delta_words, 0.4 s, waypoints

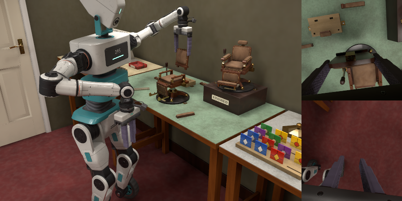R -123 700 1135, 0 100 0, -57 0 -82, 40. L 193 471 1866, 0 100 0, 58 0 -81, 111. Base. Camera 753, -1 40 92, 100 4 0

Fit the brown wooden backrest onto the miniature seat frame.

R right 0 tipaway 0 L left 15 up 7 near 54 tipaway 0 close 10 B500500500
